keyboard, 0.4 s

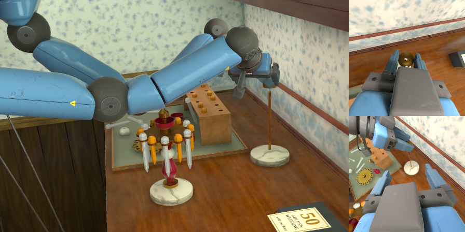R 198 326 1076, 29 61 74, 93 0 -36, 94. L 263 374 1205, 69 70 -19, -25 -1 -97, 43. Base. Camera 637, -3 36 93, 100 8 0

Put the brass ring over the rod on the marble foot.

L> d4 f8 s1 x15
